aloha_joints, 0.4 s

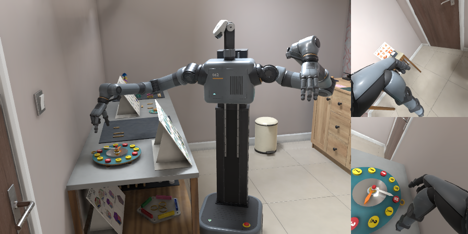R joints -29 64 38 96 73 -64 -5, 390 -684 160, -1 1 -100, 97 -24 -1, 66, tips 17 -9 123, 29 103 124, 6 43 75, -13 40 66. L joints 13 75 24 128 77 -99 34, 476 374 391, 0 0 -100, -100 0 0, 96, tips 17 13 122, 29 -106 123, 6 -107 125, -18 -107 121. Torso joints 661. Base. Camera 1896 229 736, -91 -28 -30, -28 96 -5
[0.227, 1.305, 0.425, 2.227, 1.339, -1.721, 0.586, 1.00, 0.017, 0.013, 0.122, 0.029, -0.106, 0.123, 0.006, -0.107, 0.125, -0.018, -0.107, 0.121, -0.498, 1.124, 0.661, 1.670, 1.277, -1.117, -0.081, 0.69, 0.017, -0.009, 0.123, 0.029, 0.103, 0.124, 0.006, 0.043, 0.075, -0.013, 0.040, 0.066, 0.661, 0.000, 0.000, 0.000]

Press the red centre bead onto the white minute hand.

[0.226, 1.305, 0.424, 2.227, 1.339, -1.721, 0.585, 1.00, 0.017, 0.013, 0.122, 0.029, -0.106, 0.123, 0.006, -0.107, 0.125, -0.018, -0.107, 0.121, -0.504, 1.124, 0.675, 1.640, 1.231, -1.110, -0.019, 0.73, 0.017, -0.012, 0.122, 0.029, 0.105, 0.124, 0.006, 0.044, 0.074, -0.013, 0.041, 0.066, 0.661, 0.000, 0.000, 0.000]
